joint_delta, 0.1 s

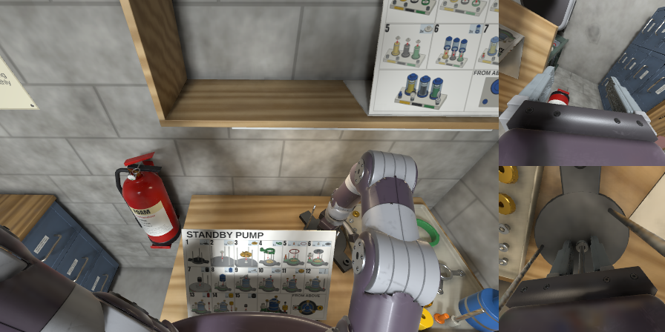R joints 14 43 23 94 1 20 -53, 447 -282 34, 1 0 -100, -61 79 0, 33. L joints 69 -10 22 136 0 32 -52, 136 387 216, 0 -1 -100, -30 95 -1, 94. Torso joints 804. Base. Camera 24 1 805, 72 1 -69, 1 -100 0

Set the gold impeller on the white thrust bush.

R500493498504499505501500 B500500500
